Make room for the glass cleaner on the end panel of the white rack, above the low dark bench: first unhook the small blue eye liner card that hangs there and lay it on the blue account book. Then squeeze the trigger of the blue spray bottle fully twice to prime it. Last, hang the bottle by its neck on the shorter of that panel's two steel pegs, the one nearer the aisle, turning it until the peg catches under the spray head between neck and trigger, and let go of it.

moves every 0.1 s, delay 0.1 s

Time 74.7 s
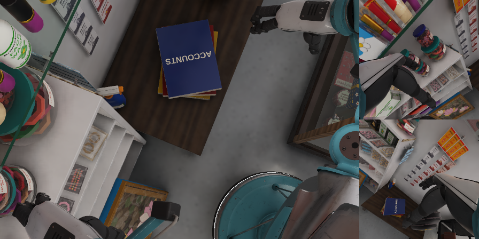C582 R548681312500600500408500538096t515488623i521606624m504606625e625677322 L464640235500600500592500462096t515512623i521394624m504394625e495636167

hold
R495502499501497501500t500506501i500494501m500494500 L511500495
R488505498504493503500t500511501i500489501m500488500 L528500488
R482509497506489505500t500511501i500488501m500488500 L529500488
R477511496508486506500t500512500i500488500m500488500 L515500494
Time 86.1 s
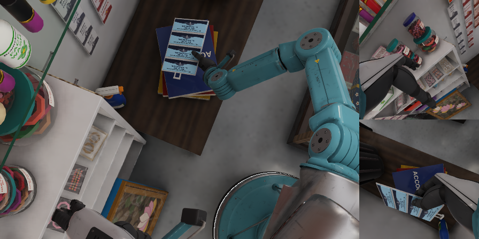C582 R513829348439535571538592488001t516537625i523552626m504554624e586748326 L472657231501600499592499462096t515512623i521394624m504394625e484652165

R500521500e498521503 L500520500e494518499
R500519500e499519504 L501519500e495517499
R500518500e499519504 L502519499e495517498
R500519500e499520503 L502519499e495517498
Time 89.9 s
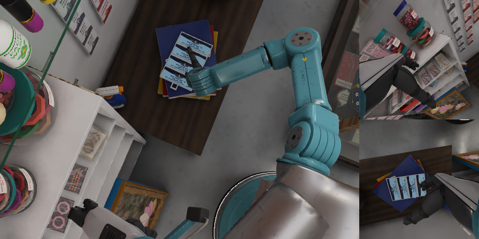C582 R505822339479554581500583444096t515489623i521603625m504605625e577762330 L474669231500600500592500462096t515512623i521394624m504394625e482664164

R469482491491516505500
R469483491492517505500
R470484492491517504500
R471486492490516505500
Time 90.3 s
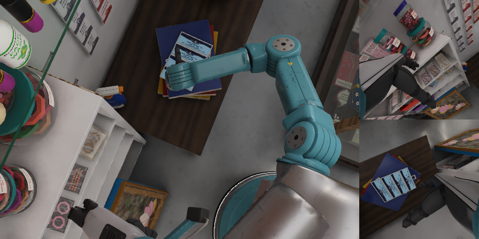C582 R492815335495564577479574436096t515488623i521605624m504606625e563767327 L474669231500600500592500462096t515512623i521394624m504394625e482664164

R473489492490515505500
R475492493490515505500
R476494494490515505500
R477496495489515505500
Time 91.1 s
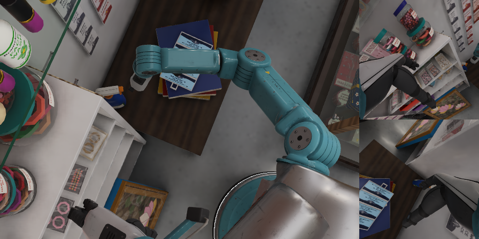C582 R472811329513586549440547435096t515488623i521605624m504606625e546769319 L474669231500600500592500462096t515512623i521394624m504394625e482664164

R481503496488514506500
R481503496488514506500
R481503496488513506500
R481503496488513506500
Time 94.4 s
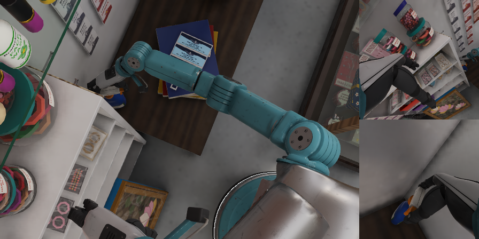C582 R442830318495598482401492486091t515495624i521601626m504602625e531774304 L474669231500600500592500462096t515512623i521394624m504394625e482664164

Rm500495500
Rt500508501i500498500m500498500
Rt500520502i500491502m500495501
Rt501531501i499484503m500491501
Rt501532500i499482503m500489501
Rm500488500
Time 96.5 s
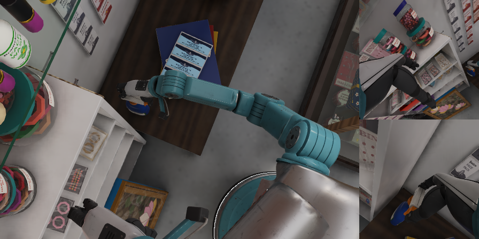C582 R466828310487598487407493537086t515498624i521599626m504600625e566794292 L474670231500600500592500462096t515512623i521394624m504394625e482664164

R509504497500505500500
R503503499
R500502500
hold
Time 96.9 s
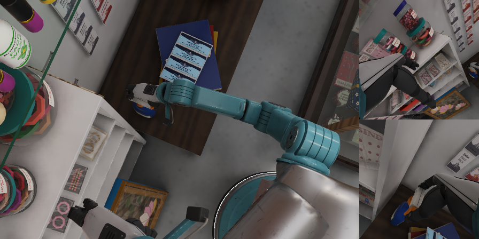C582 R469830309486598487410493543086t515498624i521599626m504599625e568795290 L474669231500600500592500462096t515512623i521394624m504394625e482664164

hold
R500498500
hold
hold
hold
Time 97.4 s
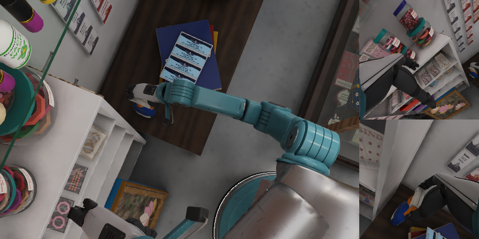C582 R469830309486598487410493543086t515498624i521599626m504599625e568795290 L474669231500600500592500462096t515512623i521394624m504394625e482664164

R500500500t501527500i500486502m500491500
Rt500511501i500494501m500496500
R500500500t500499500i500501500m500501500
hold
Rt500500501i500502499m500502500
Rt500500501m500503500
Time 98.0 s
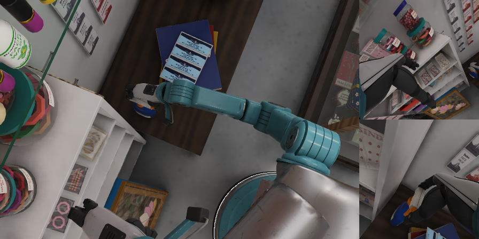C582 R469829309486598487410493543091t514495624i521600626m504601625e568795290 L474669231500600500592500462096t515512623i521394624m504394625e482664164

Rt500497500m500505500
Rt501494499i500505499m500505500
Rt501494498i500507498
Ri500509497
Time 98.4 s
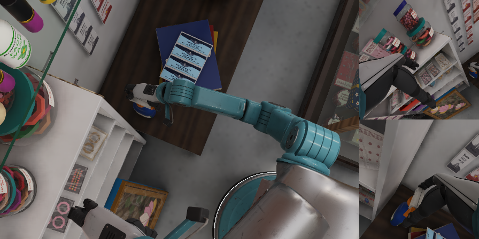C582 R469829309486598487410493543096t515487623i521601626m504606626e568795290 L474670231500600500592500462096t515512623i521394624m504394625e482664164

Rt501498499i500505498
R501496501t501501501
R502490501
R503486503498500503500t501503501
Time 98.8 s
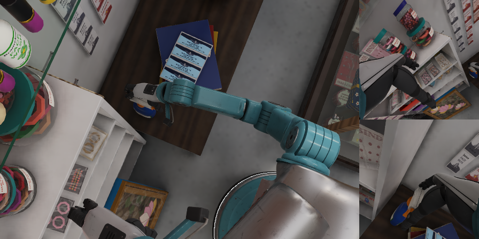C582 R469828309486598488410493543096t516486622i521602625m504606625e568795290 L474670231500600500592500462096t515512623i521394624m504394625e482664164

R504485505495499506500t500502501
R505492507492497509500
R506499508490496511500
R506504508489496512500t499500500
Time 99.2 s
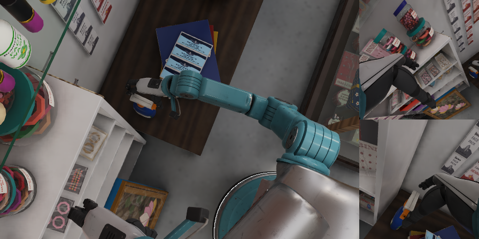C582 R471824311475594477410486541096t516488623i521602625m504606625e574794293 L474669231500600500592500462096t515512623i521394624m504394625e482664164

R506505508489496513500
R505505507489496513500
R505505508488497513500
R505506508488497513500
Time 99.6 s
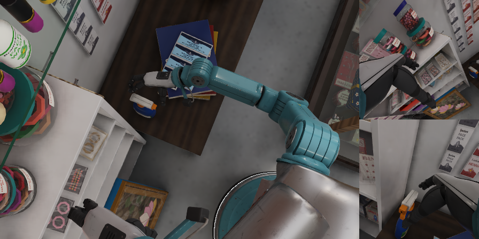C582 R473825314460582460411475539096t515488623i521602625m504606625e580792297 L474669231500600500592500462096t515512623i521394624m504394625e482664164

R506506508488496513500
R506505508489496513500
R505505507489496513500
R503504505490497511500
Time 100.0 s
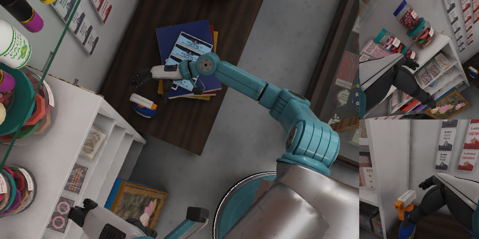C582 R475827317448565445415465539096t515488623i521602625m504606625e578793296 L474669231500600500592500462096t515512623i521394624m504394625e482664164

R502503504493498509500
R502502502496498505500
hold
hold
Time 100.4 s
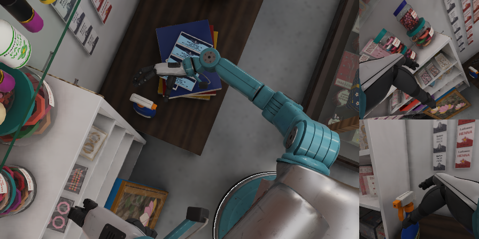C582 R476828318444556439417461539096t515488623i521602625m504606625e575793295 L474669231500600500592500462096t515512623i521394624m504394625e482664164

R495506494
R491512488500501500500
R490513486
R490510488
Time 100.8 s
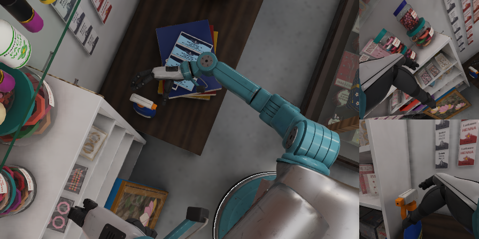C582 R473832314444556439417461540096t515488623i521602625m504606625e572795292 L474670231500600500592500462096t515512623i521394624m504394625e482664164

R490509490
R491509491
R495506494
hold
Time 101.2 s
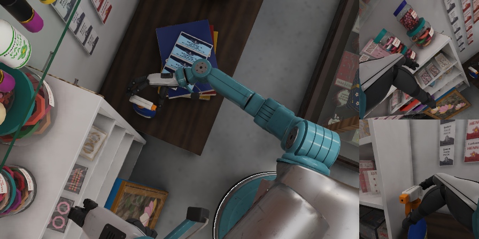C582 R469835310444556440417460540096t515488623i521603625m504606625e568795290 L474669231500600500592500462096t515512623i521394624m504394625e482664164

Ri500504499
hold
Rt500503501i500501500m500497500
Rt500505501i501500500m500495500
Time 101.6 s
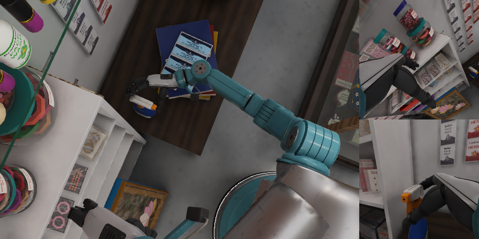C582 R469835310444557440417461540096t515488623i521607624m504606625e568795290 L474670231500600500592500462096t515512623i521394624m504394625e482664164

Ri500499500
Rt500504501m500495500
Rt500506500m500495500
Rm500495500
Rm500495500
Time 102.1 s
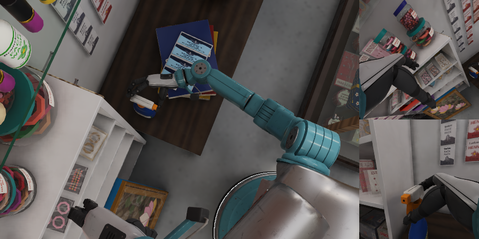C582 R469835310444556440417460540091t515495624i521604625m504598625e568795290 L474669231500600500592500462096t515512623i521394624m504394625e482664164

Rt500499500m500495500
Rm500495500
Rt500510501i500496501m500498500
Rt500529501i499485504m500493500
Rt502545497i499474504m500487499
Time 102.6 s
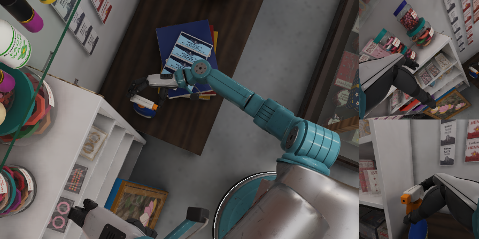C582 R469835310444556440417460540087t516496624i521602625m504594625e568795290 L474669231500600500592500462096t515512623i521394624m504394625e482664164

Rt502548494i499471503m500484498
Rt506544493i498472502m500485498
hold
Rt508544492
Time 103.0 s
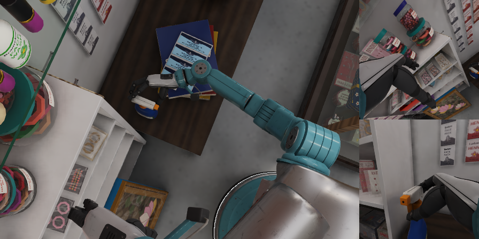C582 R469835310443556440418460540074t512503625i522595627m504588625e568795290 L474669231500600500592500462096t515512623i521394624m504394625e482664164

Rt508545492i498477501m500490499
Rt506535496i498483501m500493499
Rt502512501i499494501m500498500
Rt500499500i500501500m500501500
Rt500499500i500502500
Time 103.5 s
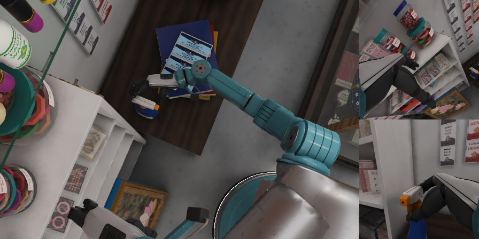C582 R469835310443556440418460540079t513498624i522595627m504589625e568795290 L474669231500600500592500462096t515512623i521394624m504394625e482664164

Rt499501501m500502500
Rt497503501m500501500
Rt497501501i499501500m500506500
Rt498497499i499505498m500517499
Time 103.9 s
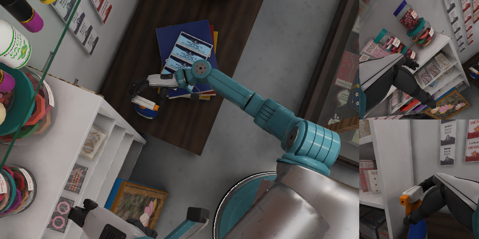C582 R469835310444556439417461540089t515492624i523598627m504592625e569795290 L474669231500600500592500462096t515512623i521394624m504394625e482664164

Rt499496499i498507498
Ri498508497m500510499
R499499500t501497499i499505498m500502500
Rt501499500i500502500
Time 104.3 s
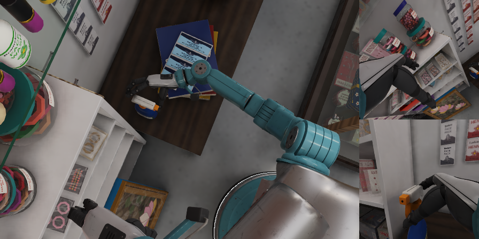C582 R469835310444557440417461540096t514488623i521606624m504607625e568795290 L474669231500600500592500462096t515512623i521394624m504394625e482664164

Rt501500500
hold
hold
hold
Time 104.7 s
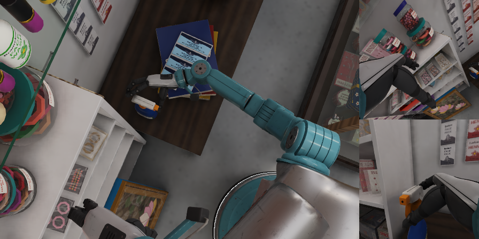C582 R469835310444557440417461540096t515488623i521604625m504607625e568795290 L474669231500600500592500462096t515512623i521394624m504394625e482664164

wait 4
Rt500507501i500498500m500498500
Rt500510502i500495501m500494501
Rt500507501m500494500
Rt500502501i501503499m500495500
Rm500496500
